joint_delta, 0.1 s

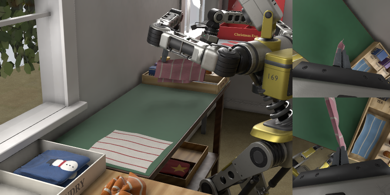R joints 104 28 -87 104 101 -82 15, 422 -25 193, 12 22 -97, 88 -47 0, 2. L joints 105 25 -92 82 91 -103 118, 512 144 194, 11 21 -97, 88 -47 0, 2. Torso joints 297. Base. Camera -944 1329 678, 75 -56 -34, -59 -80 1

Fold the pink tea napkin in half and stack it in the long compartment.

R501498500498502496500498 L500501500503498501501501 B500500432
